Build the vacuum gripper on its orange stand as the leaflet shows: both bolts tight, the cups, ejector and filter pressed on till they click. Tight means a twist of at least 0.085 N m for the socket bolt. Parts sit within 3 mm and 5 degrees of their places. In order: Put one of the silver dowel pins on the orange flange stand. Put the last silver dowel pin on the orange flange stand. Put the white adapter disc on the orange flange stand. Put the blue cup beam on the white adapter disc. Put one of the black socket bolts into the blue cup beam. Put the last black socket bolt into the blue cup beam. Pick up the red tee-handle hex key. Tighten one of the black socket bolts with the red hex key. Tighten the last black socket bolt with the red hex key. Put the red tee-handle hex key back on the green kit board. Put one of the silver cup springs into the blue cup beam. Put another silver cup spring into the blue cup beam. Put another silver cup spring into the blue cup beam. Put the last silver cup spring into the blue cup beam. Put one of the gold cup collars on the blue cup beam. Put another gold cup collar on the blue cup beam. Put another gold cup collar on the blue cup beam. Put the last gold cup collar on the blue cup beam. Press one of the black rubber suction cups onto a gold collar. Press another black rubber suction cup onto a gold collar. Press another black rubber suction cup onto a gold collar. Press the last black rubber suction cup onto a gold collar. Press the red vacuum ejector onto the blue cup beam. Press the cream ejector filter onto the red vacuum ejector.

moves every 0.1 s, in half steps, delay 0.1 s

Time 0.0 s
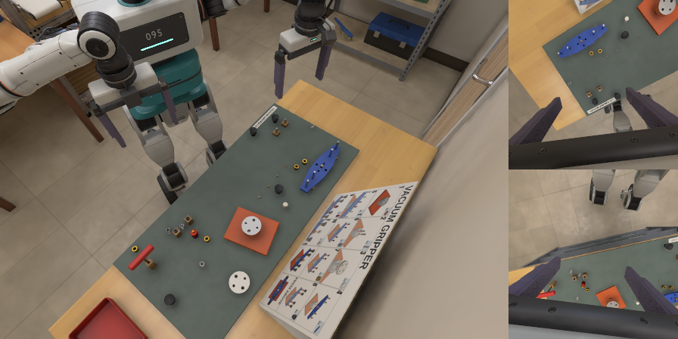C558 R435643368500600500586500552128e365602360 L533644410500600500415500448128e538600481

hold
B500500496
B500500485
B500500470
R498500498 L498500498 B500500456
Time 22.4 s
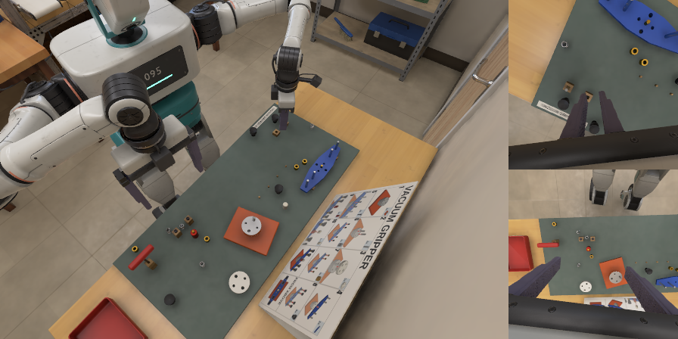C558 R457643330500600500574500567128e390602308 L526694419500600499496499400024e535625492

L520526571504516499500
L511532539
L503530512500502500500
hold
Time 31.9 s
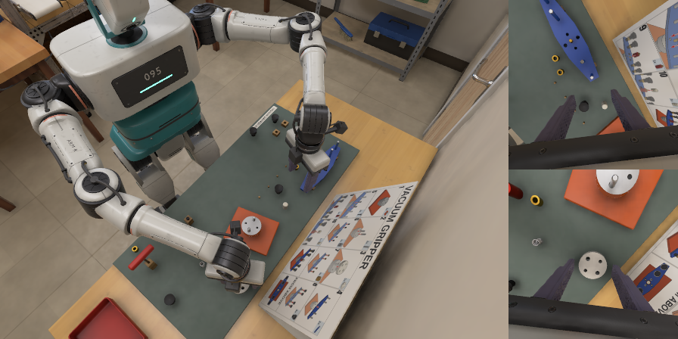C558 R492707290500600501599500487074e424631319 L537688362500600500553500415070e536619435

L571506570500464500500e516496562
L570506568500466500500
L568514565500468500500
L547542547502476500500
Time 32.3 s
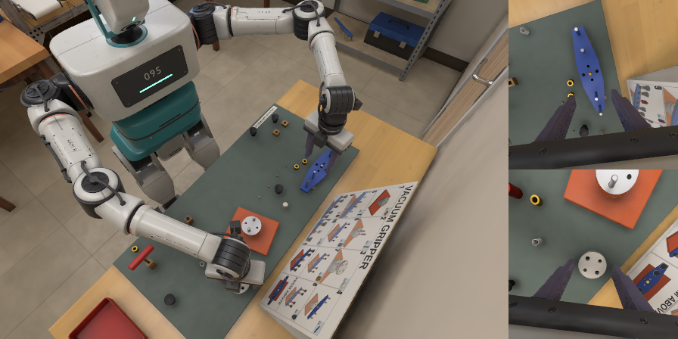C558 R492707290500600501599500487074e424631319 L553690377500600499573500432070e540619450

L526564527502486500500
L510560510
L505540503
L500518500
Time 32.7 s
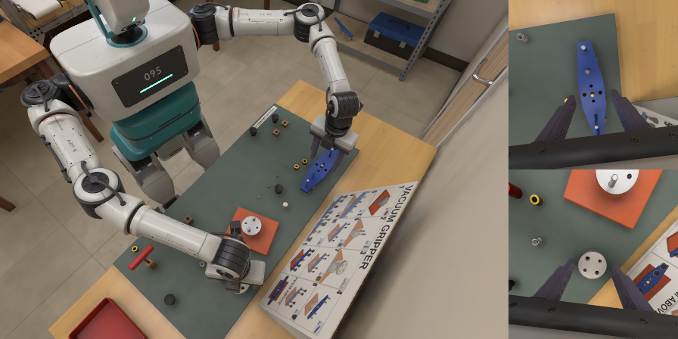C558 R492707290500600501599500487074e424631319 L558701382500600500579500439070e541624455

hold
hold
hold
R500502500
R498506500
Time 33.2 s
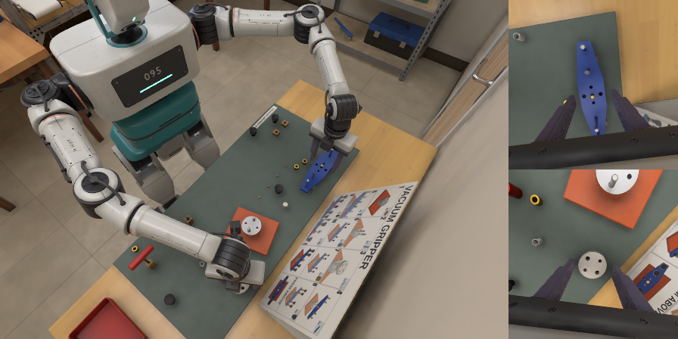C558 R492707290500600501599500487074e424631319 L558703382500600500579500439070e541625455

R498508500
R498510500
R498510500
R498510500
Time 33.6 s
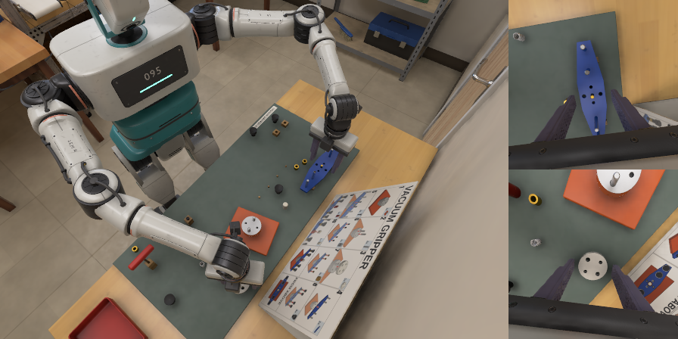C558 R492709290500600501599500487074e423632319 L558703382500600500579500439070e541625455

R500510500
R500510500
hold
hold
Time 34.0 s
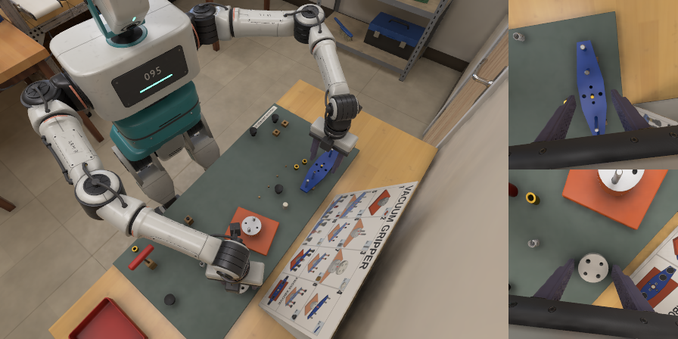C558 R492711290500600501599500487074e423633319 L558703382500600500579500439070e541625455

R500500498498500500460
R500500500498500500460
R500500500500500500460
hold
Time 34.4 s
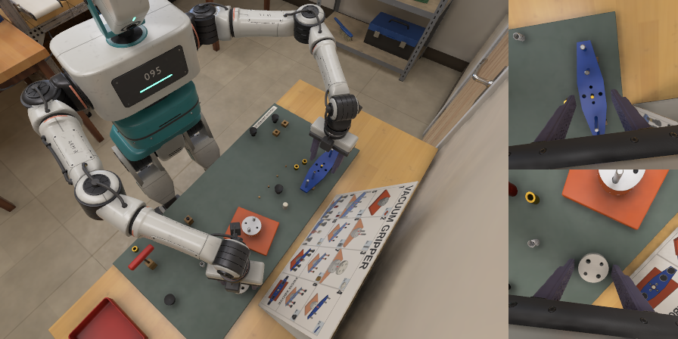C558 R492711290500600500599500487074e423633319 L558703382500600500579500439070e541625455

hold
R500500500500500500460
R502500500500500500490
R500490500500500500490
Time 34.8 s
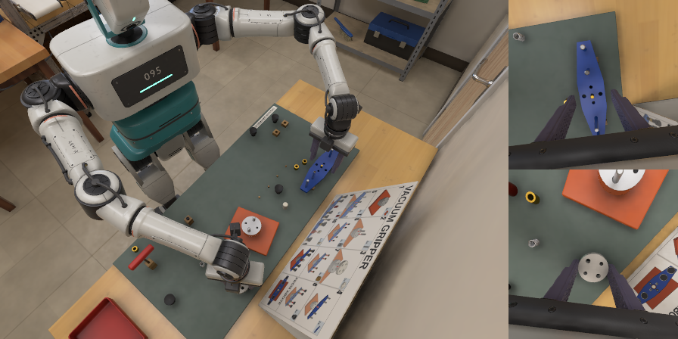C558 R492711290500600500599500487057e423633319 L558703382500600500579500439070e541625455

R500472502500500500490
R502448508500506500500
R505430521500516500500
R508436535500526500500
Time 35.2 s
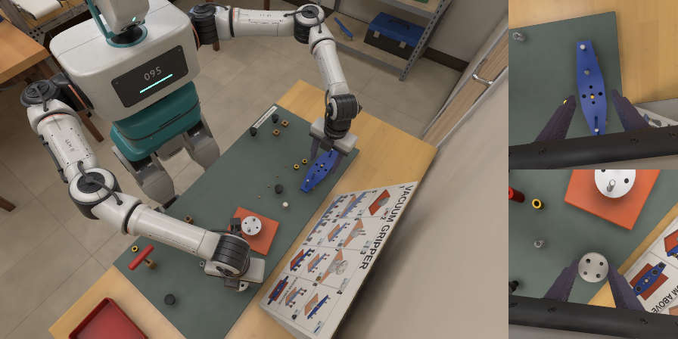C558 R492703291500600500599500483057e423630318 L558703382500600500579500439070e541625455

R508458547500534500500
R509474551502538500500
R509480551502538500500
R511480551502538500500
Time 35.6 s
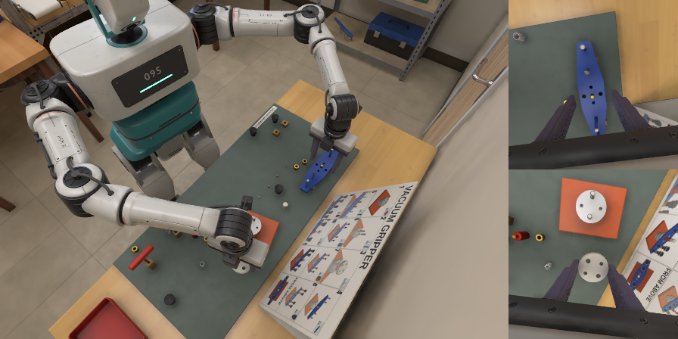C558 R494694301500600500591500459057e420623317 L558703382500600500579500439070e541625455

R512482553500538500500
R512482553500538502500
R511482551500538502500
R511480551502538500500
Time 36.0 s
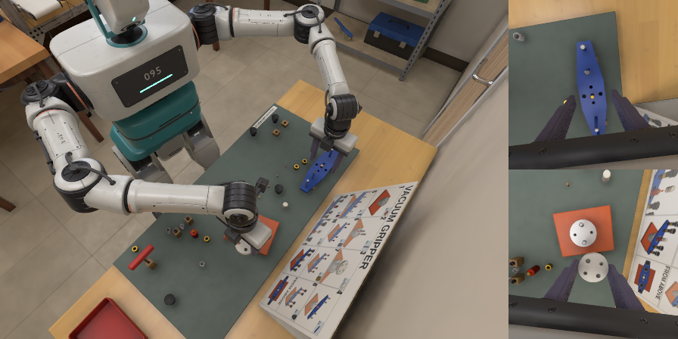C558 R497690312500600500575500434057e421620318 L558703382500600500579500439070e541625455

R511482551502538500500
R511488551500536500500
R511500551500536500500
R508516537500528500500
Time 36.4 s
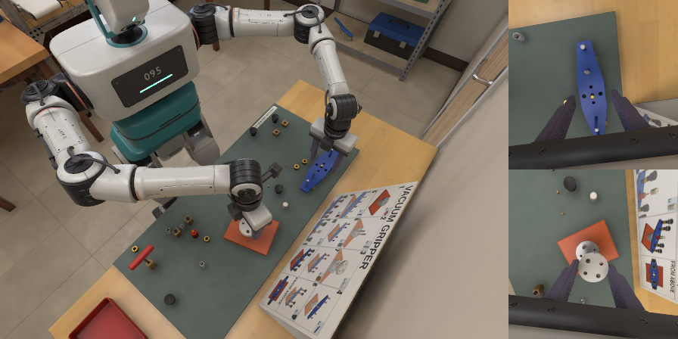C558 R499687323500600500554500416057e424617320 L558703382500600500579500439070e541625455

R504530518500514500500
R501528506e500508500
Re502498502
hold
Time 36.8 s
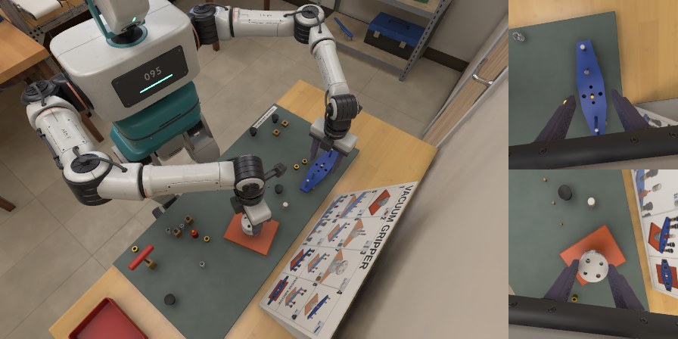C558 R500692327500600500545500411057e425619321 L558703382500600500579500439070e541625455

R500500500500502500500
R500500500
hold
R500502500 L500502500
R498504500 L498506500
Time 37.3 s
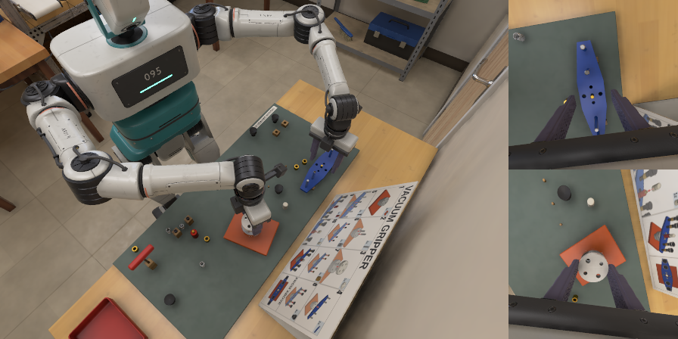C558 R500692327500600500545500411057e425618322 L558703382500600500579500439070e541625455

R496508499 L498510500
R498510498 L498510502
R500510500 L498510502
R500508500 L500510500
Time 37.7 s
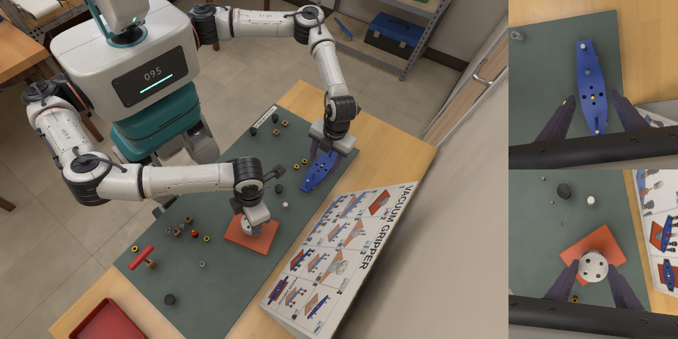C558 R499693327500600500545500411057e425619321 L558704382500600500579500439070e541626455

R500508500 L500510500
R500510500 L500510500
R500510500 L500510500
R500510500 L500510500
